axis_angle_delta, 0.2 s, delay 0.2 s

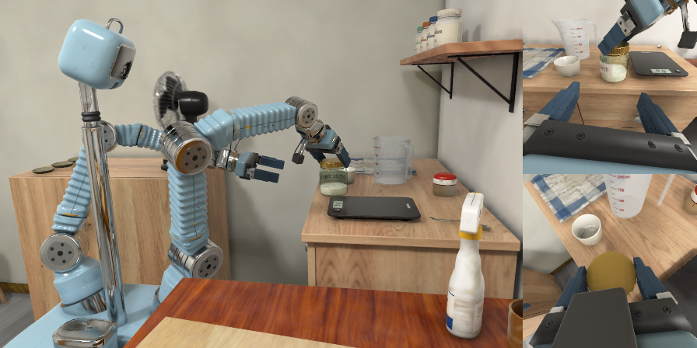R 287 -567 106, 63 -36 -69, -49 -87 0, 76. L 291 -397 72, 4 -97 -23, -98 0 -18, 94. Camera -916 -621 341, 95 22 -22, 21 -98 -4

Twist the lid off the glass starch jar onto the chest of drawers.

right position: 0.0 0.0 -0.6; rotation: 0.96 0.06 -0.26 0.1; gripper: 6.6
left position: -0.6 -7.6 -0.2; rotation: -0.47 0.88 0.07 9.4
